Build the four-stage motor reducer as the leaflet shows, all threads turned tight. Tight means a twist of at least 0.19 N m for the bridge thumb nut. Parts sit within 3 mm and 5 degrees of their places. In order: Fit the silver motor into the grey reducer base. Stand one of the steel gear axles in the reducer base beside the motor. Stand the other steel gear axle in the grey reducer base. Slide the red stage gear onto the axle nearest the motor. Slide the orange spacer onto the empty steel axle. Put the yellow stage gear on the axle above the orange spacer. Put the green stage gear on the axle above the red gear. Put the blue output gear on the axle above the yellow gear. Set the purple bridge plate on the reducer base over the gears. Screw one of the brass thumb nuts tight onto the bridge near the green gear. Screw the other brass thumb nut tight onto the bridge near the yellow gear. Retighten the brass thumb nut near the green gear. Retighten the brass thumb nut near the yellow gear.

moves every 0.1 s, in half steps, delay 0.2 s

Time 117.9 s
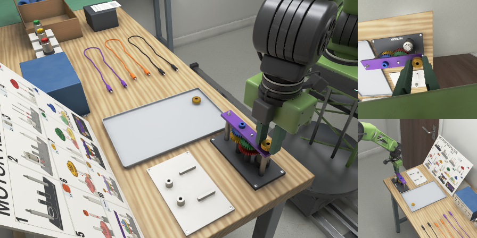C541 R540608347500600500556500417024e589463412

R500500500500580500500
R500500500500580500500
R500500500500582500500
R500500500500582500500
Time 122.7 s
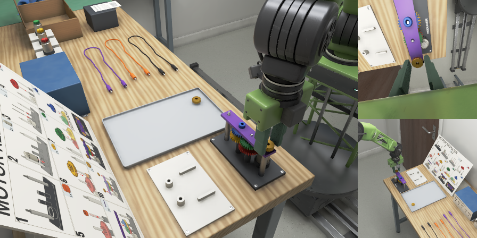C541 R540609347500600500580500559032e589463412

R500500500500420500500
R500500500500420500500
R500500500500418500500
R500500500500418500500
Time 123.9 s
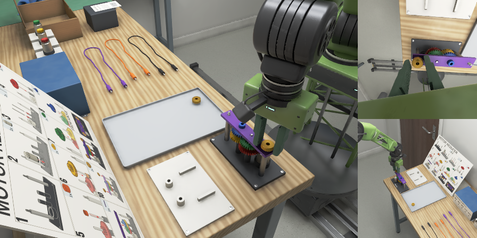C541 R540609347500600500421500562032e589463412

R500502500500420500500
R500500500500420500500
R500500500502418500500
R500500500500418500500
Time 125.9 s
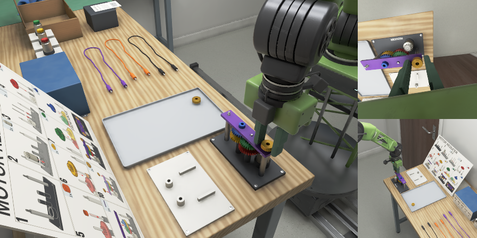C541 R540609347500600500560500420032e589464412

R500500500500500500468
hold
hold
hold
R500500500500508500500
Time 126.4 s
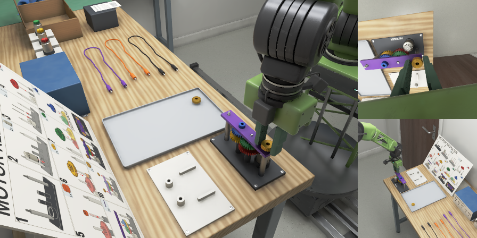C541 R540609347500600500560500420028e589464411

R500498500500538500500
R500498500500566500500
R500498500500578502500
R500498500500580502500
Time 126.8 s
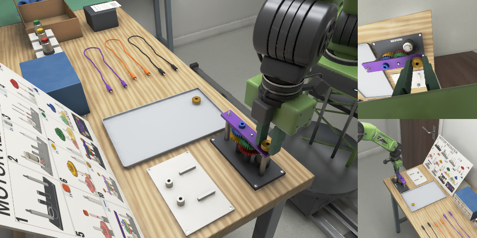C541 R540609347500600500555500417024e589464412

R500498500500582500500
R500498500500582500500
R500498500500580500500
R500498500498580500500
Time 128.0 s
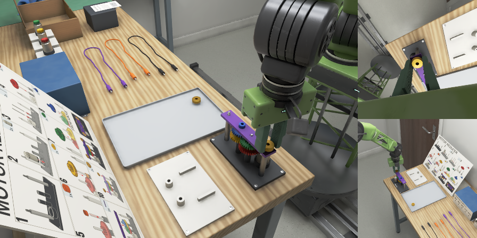C541 R540609347500600500403500474024e589464412

R500498500500580500500
R500498500500580500500
R500498500500580500500
R500498500500580500500
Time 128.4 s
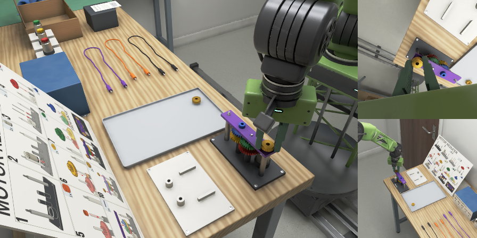C541 R540609347500600500404500527024e589463412

R500498500500582500500
R500498500500582500500
R500498500500580500500
R500498500500580500500
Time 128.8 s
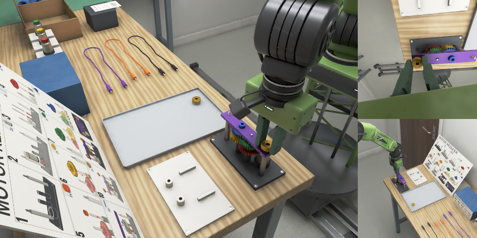C541 R540609347500600500443500582024e589463412

R500498500500582500500
R500498500500582500500
R500498500500580500500
R500498500500580500500
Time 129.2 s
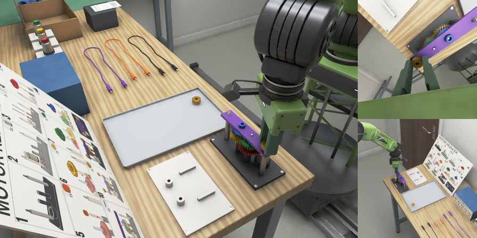C541 R540609347500600500501500600024e589463412

R500498500500580500500
R500498500498580500500
R500498500498582500500
R500498500500582500500
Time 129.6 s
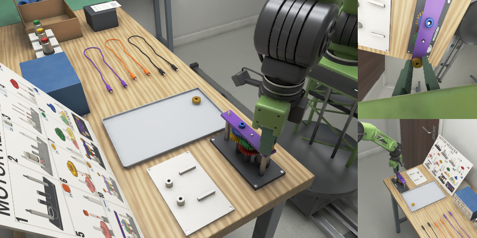C541 R540609347500600500552500586024e589464411

R500498500500580500500
R500498500500580500500
R500498500500582500500
R500498500500582500500
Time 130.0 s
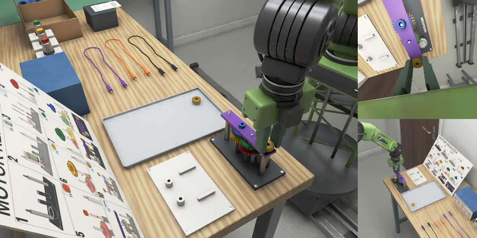C541 R540609347500600500594500533024e589463412

R500498500500580500510
R500498500500558500508
R500498500500526500500
hold
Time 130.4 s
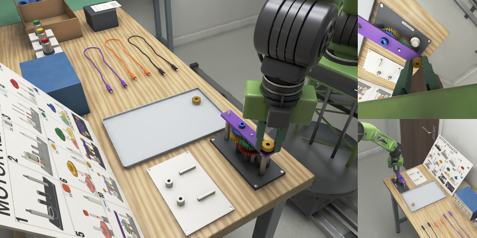C541 R540609347500600500596500473024e589464412

hold
R500502500500478500500
R500502500500446500500
R500500500500426500500
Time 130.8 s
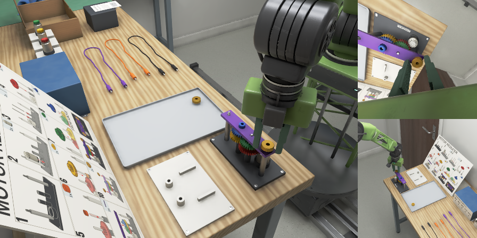C541 R540609347500600500592500462032e589463412

R500498502500420500500
R500500500500418500500
R500500500500418500500
R500500500500420500500
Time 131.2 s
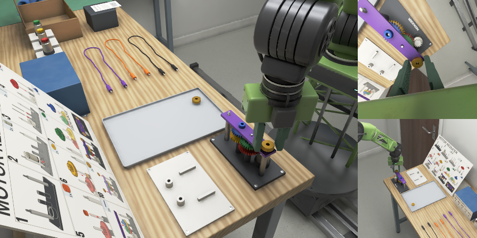C541 R540609347500600500599500510032e589463412

R500500500500420500500
R500500500500420500500
R500500500500420500500
R500500500500418500500
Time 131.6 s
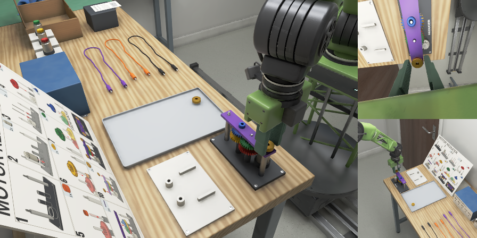C541 R540609347500600500575500566032e589463412

R500500500500418500500
R500500500500420500500
R500500500500420500500
R500500500500420500500
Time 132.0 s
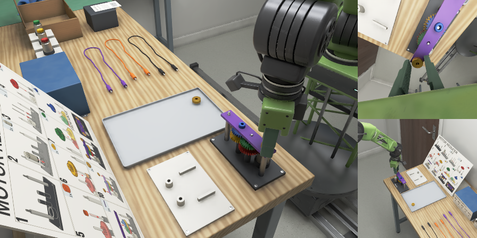C541 R540609347500600500523500597032e589463412

R500500500500418500500
R500500500500418500500
R500500500500420500500
R500500500500420502500
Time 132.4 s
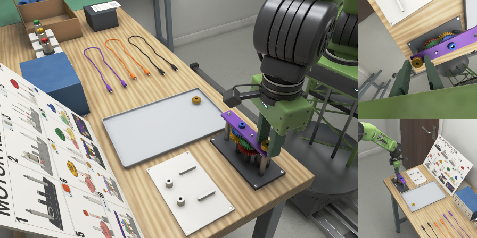C541 R540609347500600500463500593032e589463412

R500500500500420502500
R500500500500420500500
R500500500500418500500
R500500500500418500500
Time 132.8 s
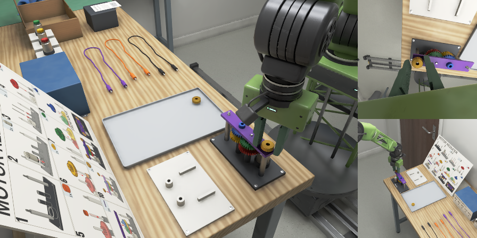C541 R540609347500600500416500555032e589463412

R500500500502420500500
R500500500502420500500
R500500500500420500500
R500500500500420500500
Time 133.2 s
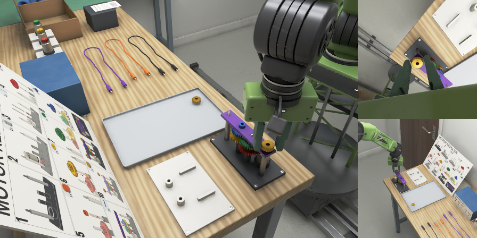C541 R540609347500600500400500504032e589463412

R500500500500418500500
R500500500500418500500
R500500502500420500500
R500500500500420500500
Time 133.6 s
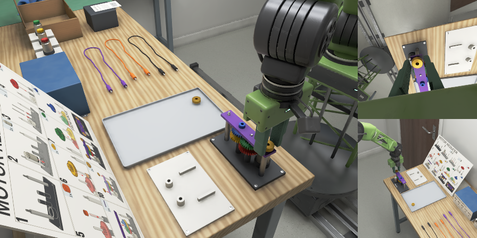C541 R540609347500600500420500439032e589464411

R500500500500420500500
R500500500500420500500
R500500500500418500500
R500500500500418500500
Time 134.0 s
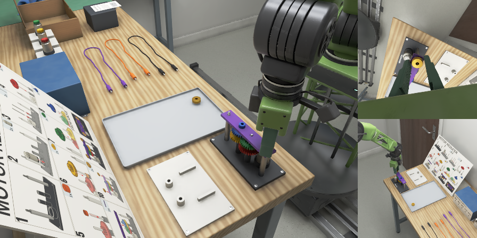C541 R540609347500600500469500405032e589463412

R500500500500420500500
R500500500500420500500
R500500500500426500500
R500500500500456500500
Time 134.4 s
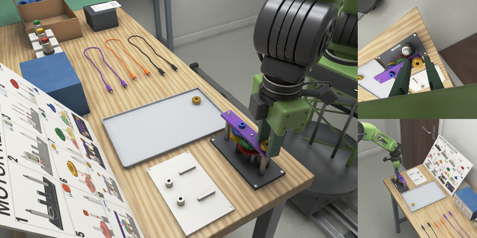C541 R540609347500600500530500405032e589464412

hold
hold
R500500500500500500468
hold
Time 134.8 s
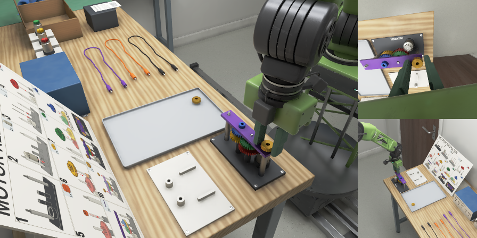C541 R540609347500600500561500421032e589464412

hold
hold
hold
R500500500500522500500
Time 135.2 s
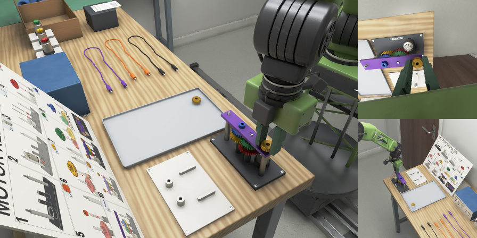C541 R540609347500600500561500421024e589464412

R500498500500556500500
R500498500500576500500
R500498500500580500500
R500498500500580500500
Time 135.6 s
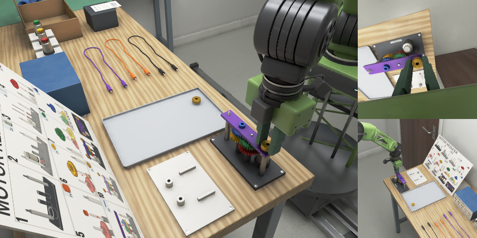C541 R540609347500600500544500410024e589464412

R500498500500580500500
R500498500500580500500
R500498500500582500500
R500498500500582500500
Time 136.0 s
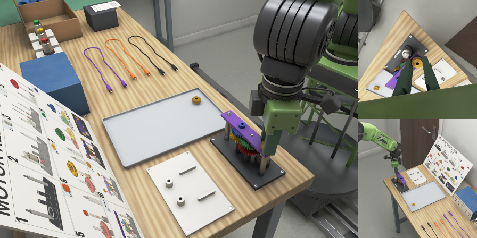C541 R540609347500600500485500401024e589464411

R500498500500580500500
R500498500500580500500
R500498500500580500500
R500498500500582500500
